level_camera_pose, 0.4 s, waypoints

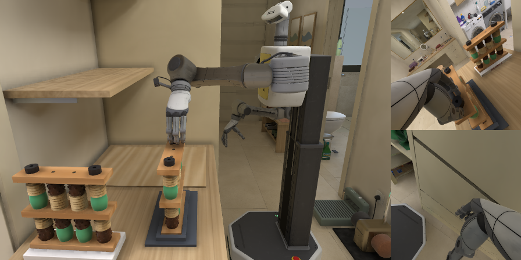R 249 608 1603, 38 93 0, -93 38 0, 104, tips 9 -10 133, 25 112 135, 7 113 135, -11 113 131. L -68 283 788, 0 100 0, 4 0 100, 28, tips 15 -28 134, 25 -72 136, 6 -73 135, -11 -73 132. Base. Camera 1400, 0 31 95, 100 1 0
R562652651538593500407538500104t500500500i500500500m500500500r500500500 L483571447500600500504500600028t500500500i500500500m500500500r500500500 B500500500

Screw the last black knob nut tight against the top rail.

L483571447500600500557500582008t501486497i499509498m500505499r500508500
